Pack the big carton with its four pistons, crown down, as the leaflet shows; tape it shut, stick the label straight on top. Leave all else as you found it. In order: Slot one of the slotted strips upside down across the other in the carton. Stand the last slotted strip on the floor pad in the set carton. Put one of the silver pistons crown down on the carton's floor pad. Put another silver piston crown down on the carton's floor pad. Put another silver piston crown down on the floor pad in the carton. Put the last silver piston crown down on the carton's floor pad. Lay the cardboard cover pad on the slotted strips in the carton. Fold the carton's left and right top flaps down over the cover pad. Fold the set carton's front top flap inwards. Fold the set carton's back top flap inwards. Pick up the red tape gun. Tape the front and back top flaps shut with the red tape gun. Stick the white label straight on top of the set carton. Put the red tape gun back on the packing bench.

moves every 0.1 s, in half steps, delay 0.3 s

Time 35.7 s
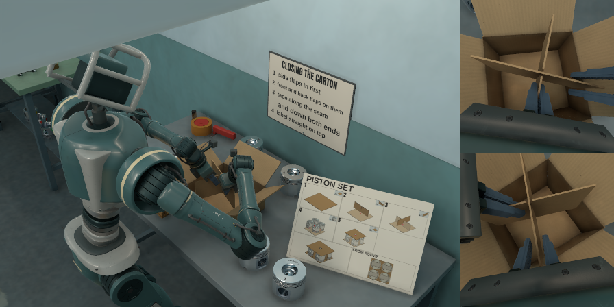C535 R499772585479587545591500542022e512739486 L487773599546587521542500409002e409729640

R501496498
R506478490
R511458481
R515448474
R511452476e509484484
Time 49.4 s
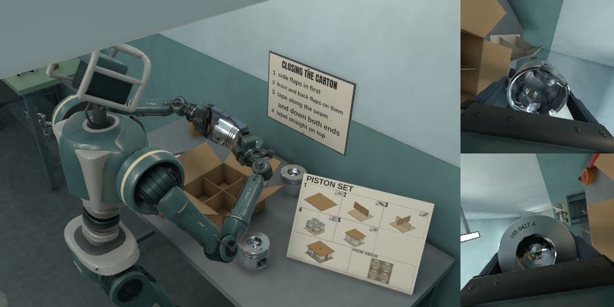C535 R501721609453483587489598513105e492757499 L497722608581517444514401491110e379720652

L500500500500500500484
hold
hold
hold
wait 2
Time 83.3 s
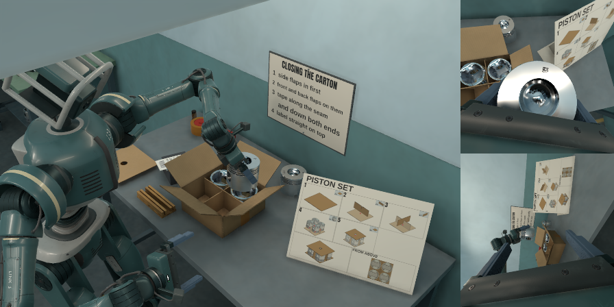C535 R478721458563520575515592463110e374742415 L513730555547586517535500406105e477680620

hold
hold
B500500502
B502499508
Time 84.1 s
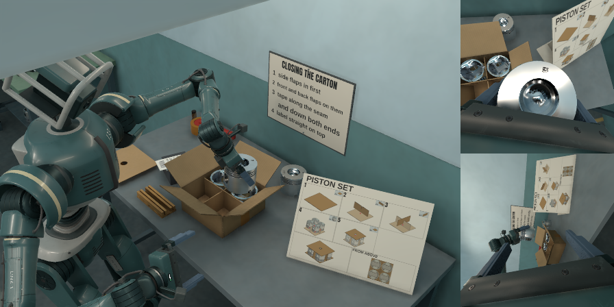C535 R480721459562520576516592463110e376742415 L512729554547586518536500407105e477679618

B510494551
B511493558
B512493563
B513492569
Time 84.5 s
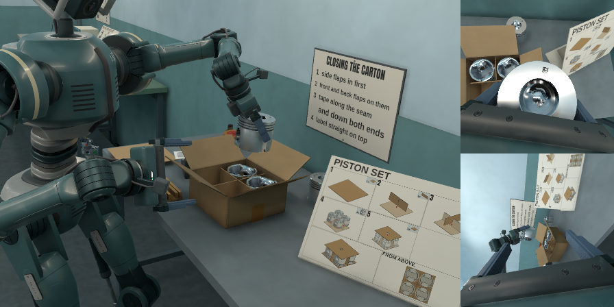C521 R488599471567520571513592462110e379619436 L528606564548586514529500404105e498556630

B514492574
B515491578
B516491581
B516491582
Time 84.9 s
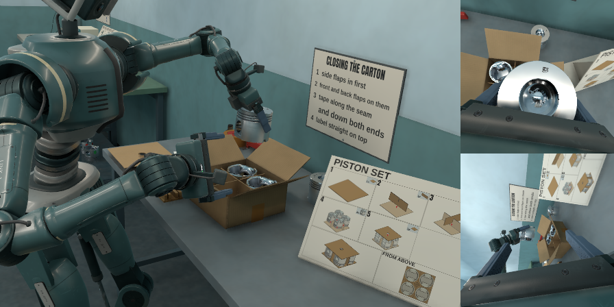C521 R506599487552520583520592465110e405619431 L526607585544586523547500412105e485556643

B516491582
B516491581
B516491581
B515491579
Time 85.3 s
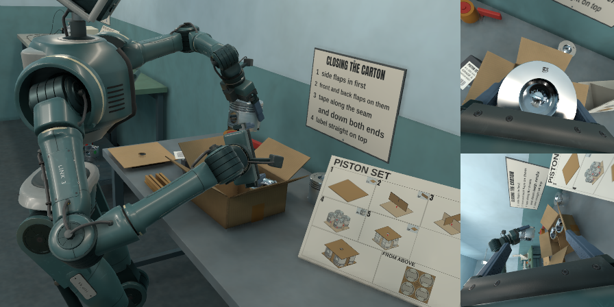C521 R523599510530520593528592471110e439619431 L519607611537586533567500426105e466556657

B514492575
B514492570
B513493566
B511493560
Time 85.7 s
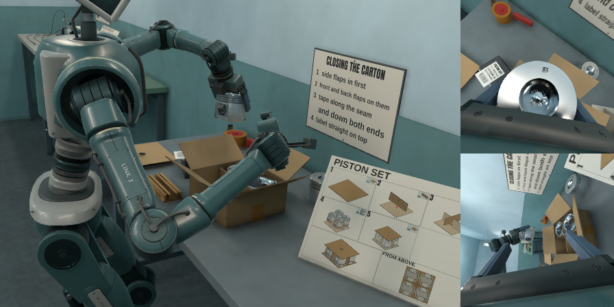C521 R535599537507520598534592479110e472619440 L507607633528587541583500444105e443556665

B510494553
B509495546
L499494497 B507496538
B506496530
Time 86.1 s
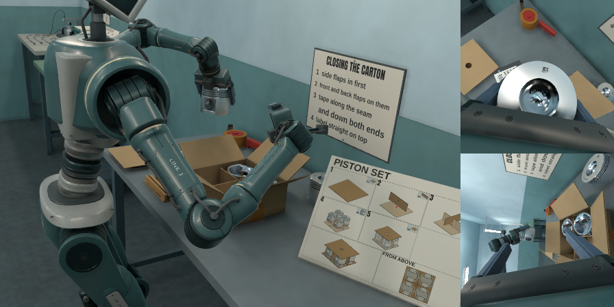C521 R539599559488520597537592486110e496619453 L493607649520587546592500461105e424556668

B504497521
B502498512
hold
L499494497
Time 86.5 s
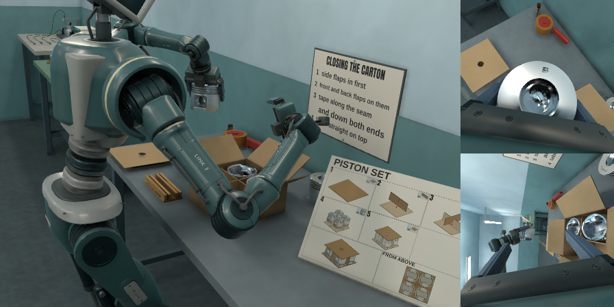C521 R539599573477520595539592490110e511619464 L483607657514587548596500472105e410556668

hold
hold
R463492523497496516500 L508496494492510491500
R429486548492490529500 L517496489484520480500
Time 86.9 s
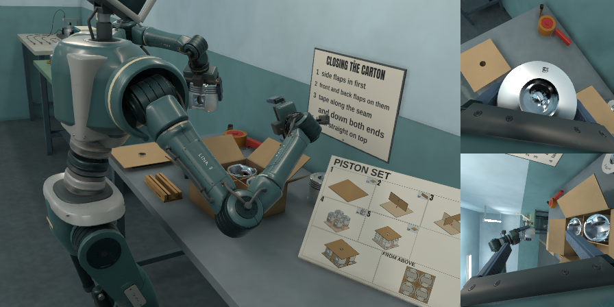C521 R539599573477520595539592490110e512619465 L483607657514586548596500472105e410556668

R421486558491490533500 L517496487481524476500
R433492555492492529500 L520496486481524476500
R447496550495492526500 L520494484481524476500
R462500542495492521500 L520494486479524476500
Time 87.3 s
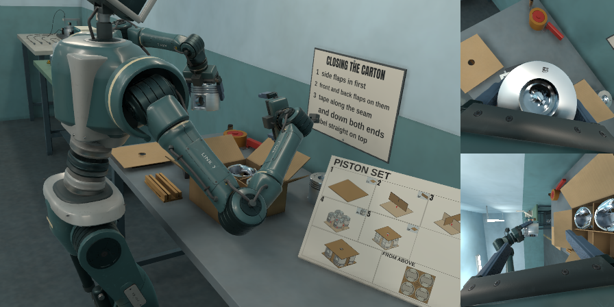C521 R530597580470520593526596488110e513619468 L485607656526588540593489464105e406558668

R479500525 L517494487479524476500
R491500508499498504500 L517492487481524475500
L520490484481524475500
R501500498 L524490481479522474500
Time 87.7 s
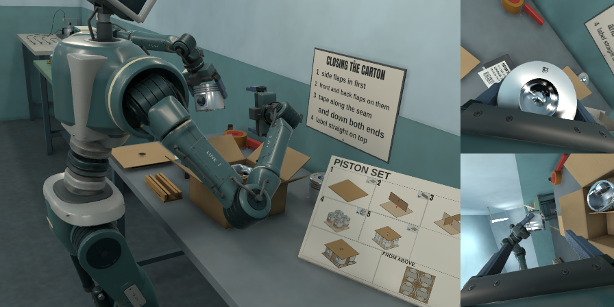C521 R519597591461518591510598485110e516620477 L490607653547586519581467451105e395562669

L532488479479520474500
L540488476477516473500
L546484471477514473500
L548484470476514471500e514510503
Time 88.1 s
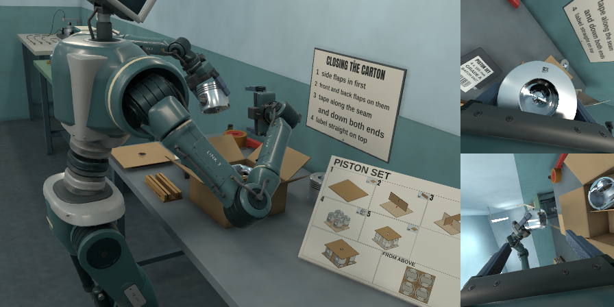C521 R519597591461518590509598485110e516621478 L495607650563577498564446445105e387566669

L551482469476514471500
L551482469476514471500
L551480469476514471500
L548480470476512471500
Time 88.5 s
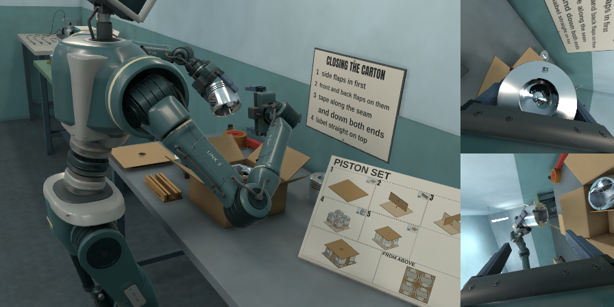C521 R519596591461518590509598485110e516621478 L505605644576561478545426450105e388569669

L544482469476512471500
L539484467476510471500
L530486462478508471500
L521486456482506471500
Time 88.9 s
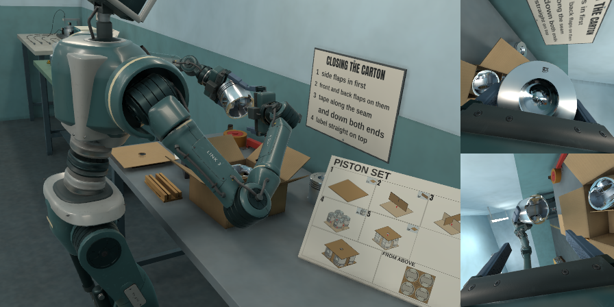C521 R519597591461518590509598485110e516621478 L516602637584539461523411461105e394576669

L514486454482504471500
L512486453482504471500
L512486453482504471500
L511486455482504471500
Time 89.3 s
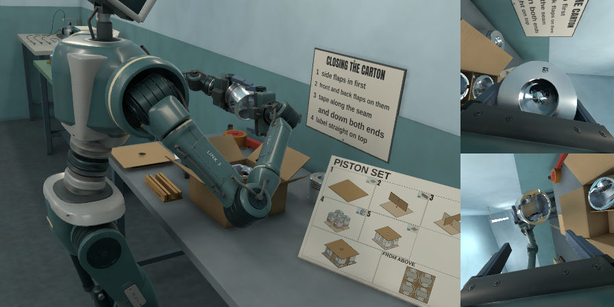C521 R519597591461518590509598485110e516621478 L522600629587514452501403474105e399591666

L511488455482504471500
L510486457483502469500
L511486455483502469500
L508488458482502473500
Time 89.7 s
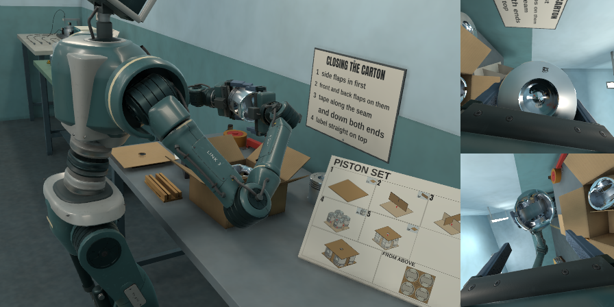C521 R519597591461518590509598485110e516621478 L524599619585489449480403488105e402611657

L505490474489502483500
hold
hold
hold
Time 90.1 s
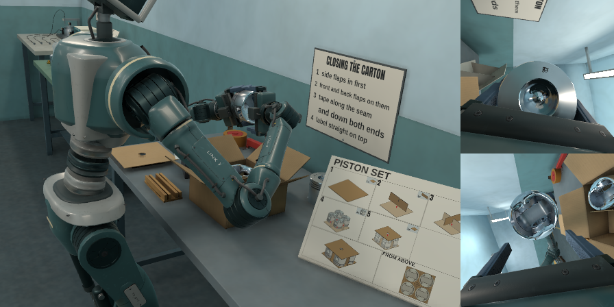C521 R519597591461518590509598485110e516621478 L526598611580466450461408500105e408629640

hold
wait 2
R519500513
R539500528
R537502534
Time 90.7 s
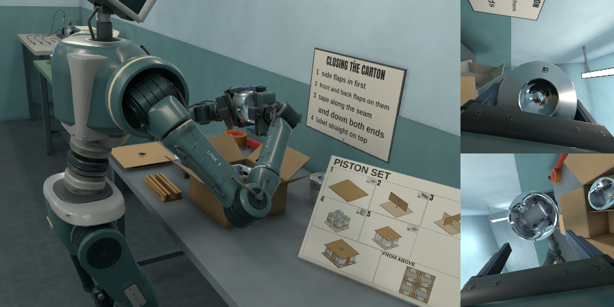C521 R519597591461518590509598485110e516621478 L526597610579465450460408500105e408631638

R523502533
R504502531
R490504528
R486506529
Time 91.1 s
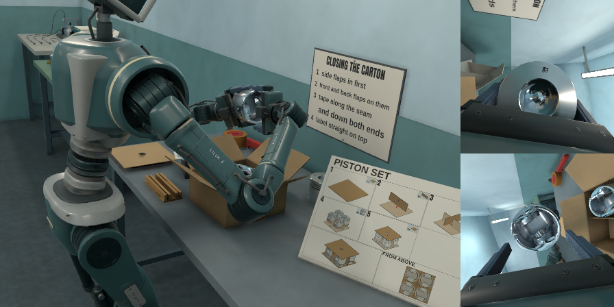C521 R525597596461517590509598485110e519620484 L526597610579465450460408500105e408631638

R487504527e495510526
R492502516e496508518
R496500505
hold
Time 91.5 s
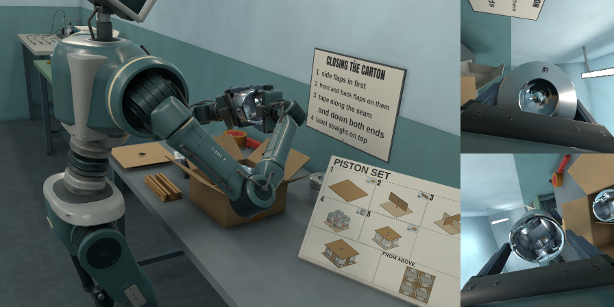C521 R525598602461518590509598485110e519620490 L526597610579465450460408500105e408631638

hold
R500500500500500500484
hold
hold
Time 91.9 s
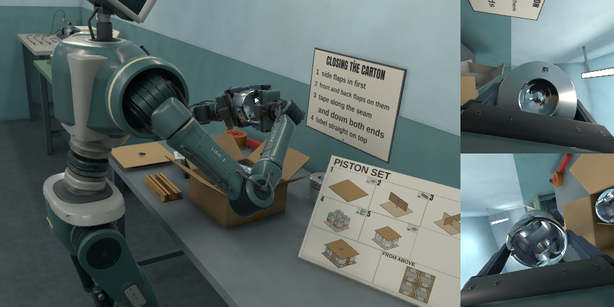C521 R524598605461518590509598485110e519621492 L526597610579465450460408500105e408631638

hold
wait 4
L501500498501500498510
L501502498
L500504500500500500500
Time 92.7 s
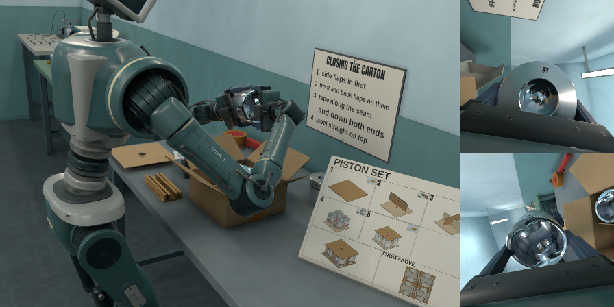C521 R524598605461518590509598485105e519621492 L526597610579465450460408500105e408631638

R498492499 L498504499
L496508505
L484512535
R498492499504500501500 L471516566
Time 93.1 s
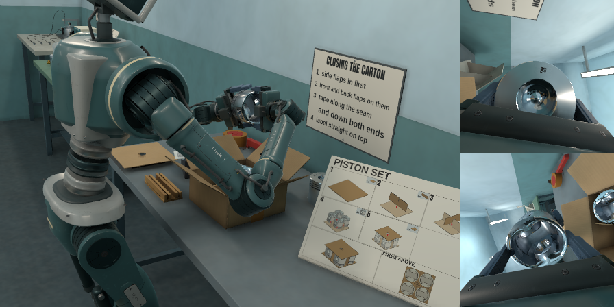C521 R524599605461519590510598483105e519621492 L526598610579465450459409500110e409631638

R487498502491500497500 L463516578
R475504504476502490500 L464514574
R472506503468500487500 L461506571506498500500
R472508503468500487500 L453498571516494501500
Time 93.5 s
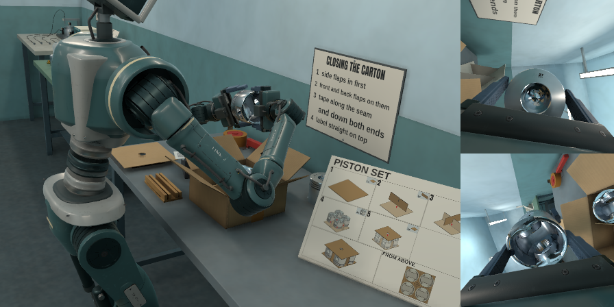C521 R524599605461521590510598482105e519621492 L522600620579465450459409500110e405631639

R472510503470502488500 L443488576526490505500
R470512502470502488500 L433482579532488505500
R470516502468502487500 L429480579536486506500
R468518502468504487500 L428480581536486506500
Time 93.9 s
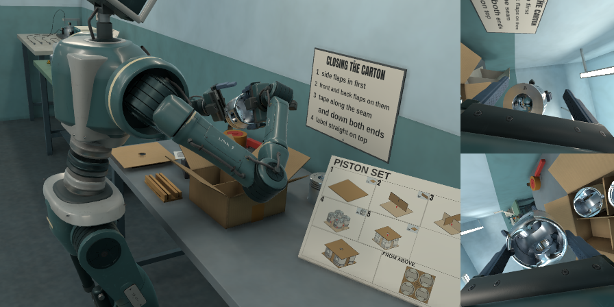C521 R518602606466548581519588456105e526612494 L513601636581470450461409492110e397627644

R468520502468504487500 L430480582537488504500
R468522500468504487500 L430478582537488504500
R470524500470508490500 L430478582536486506500
R470526500471514492500 L430478582536486506500
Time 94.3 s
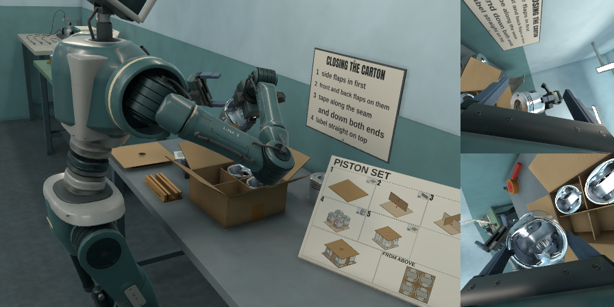C521 R511607606474571566526571434105e530605502 L498597653587486453467413464110e382615653

R472528501471516492500 L430478582536486506500
R473530499471518492500 L430480582534486505500
R473530499471520492500 L432480581534486505500
R473528499470520494500 L438482576533486507500
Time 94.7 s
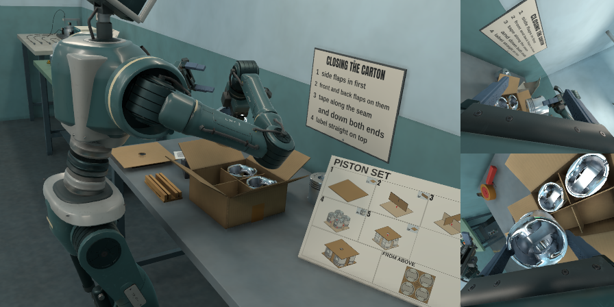C521 R505614607485587547525550417105e531599513 L483592671592502460475425439110e369602656

R477526499474520495500 L450486565532482511500
R484524499480520497500 L462490550528478512500
R486524497481520500500 L471492543525476515500
R486524497483520501500e490494524 L476494538524474517500
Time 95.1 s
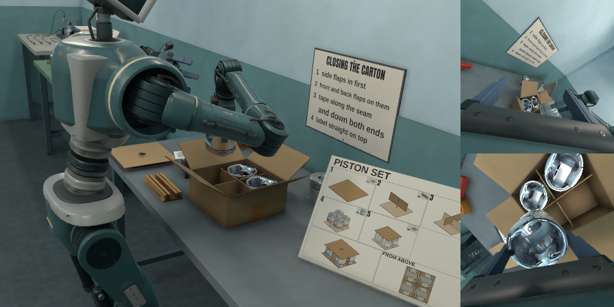C521 R500622607496596527514527405105e528596525 L469588689595515472486443419110e360591656

R486524497483522501500e495482521 L476494538524472517500
R489522496483522501500e497474522 L474494538525472515500
R488520498483522501500e494476523 L474494538525474515500
R489520496483520501500e490486522 L474494538524474517500
